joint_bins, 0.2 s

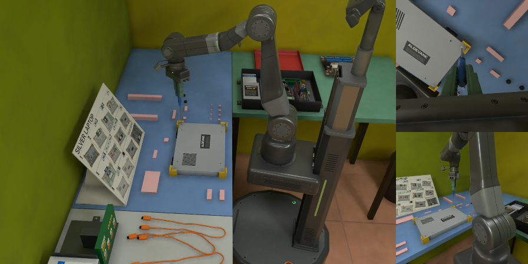R joints -2 24 81 7 80 128, 503 -27 177, -9 12 -99, 78 -61 -14, 13. Torso joints 373. Base. Camera 95 1314 1151, 18 -74 -65, -97 -24 0

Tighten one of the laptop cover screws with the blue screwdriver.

128 128 128 128 128 52 10 128 128 128 128
